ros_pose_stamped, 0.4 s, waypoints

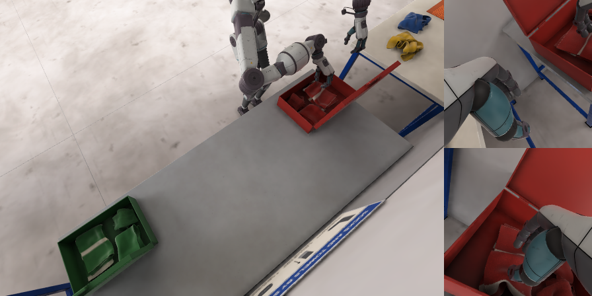R 575 9 913, 5 0 -100, 100 -3 5, 37, tips 21 29 153, 30 86 154, 6 87 154. L 529 289 990, -10 4 -99, -97 22 11, 55, tips 21 -20 153, 30 -96 154, 6 -96 154. Base. Camera 995 -1007 1988, -38 21 -90, 61 79 -7
right_pose: {position: {x: 0.5755, y: 0.0089, z: 0.9132}, orientation: {x: 0.717, y: 0.697, z: 0.018, w: 0.019}}
right_gripper: {position: 0.0368}
right_thumb: {thumb_x: 0.0214, thumb_y: 0.0292, thumb_z: 0.1532}
right_index: {index_x: 0.0299, index_y: 0.0863, index_z: 0.1541}
right_middle: {middle_x: 0.0058, middle_y: 0.0865, middle_z: 0.1544}
left_pose: {position: {x: 0.5295, y: 0.2894, z: 0.9902}, orientation: {x: 0.624, y: -0.779, z: -0.046, w: 0.027}}
left_gripper: {position: 0.0554}
left_thumb: {thumb_x: 0.0214, thumb_y: -0.0203, thumb_z: 0.1533}
left_index: {index_x: 0.0298, index_y: -0.0960, index_z: 0.1541}
left_middle: {middle_x: 0.0056, middle_y: -0.0961, middle_z: 0.1543}
base: {forward: 0.0000, left: 0.0000, turn_left: 0.000}

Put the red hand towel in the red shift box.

right_pose: {position: {x: 0.6024, y: -0.0592, z: 1.0234}, orientation: {x: 0.716, y: 0.697, z: -0.013, w: -0.015}}
right_gripper: {position: 0.0369}
right_thumb: {thumb_x: 0.0212, thumb_y: 0.0293, thumb_z: 0.1532}
right_index: {index_x: 0.0298, index_y: 0.0862, index_z: 0.1542}
right_middle: {middle_x: 0.0061, middle_y: 0.0860, middle_z: 0.1542}
left_pose: {position: {x: 0.5295, y: 0.2895, z: 0.9904}, orientation: {x: 0.624, y: -0.779, z: -0.045, w: 0.027}}
left_gripper: {position: 0.0556}
left_thumb: {thumb_x: 0.0214, thumb_y: -0.0198, thumb_z: 0.1536}
base: {forward: 0.0000, left: -0.0001, turn_left: 0.000}
